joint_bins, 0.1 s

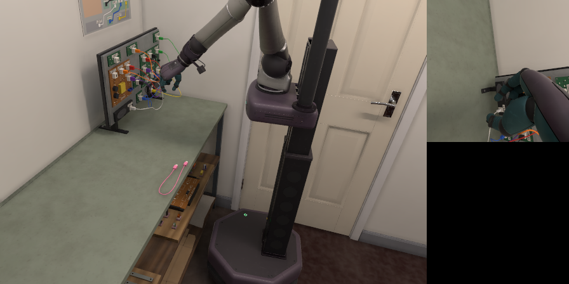R joints -64 38 -69 127 -75 -32 53, 490 40 1126, 18 -35 -92, 80 60 -7, 14, tips 15 26 124, 15 66 125, 6 44 74, -10 40 66, -21 39 60. Torso joints 865. Base. Camera 120 1258 1667, 11 -84 -53, -98 -17 7

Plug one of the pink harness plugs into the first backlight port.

121 133 138 128 131 144 148 36 128 128 128 128 128 128 128 128 128 128 128 128 128 128 128 128 128 128 128
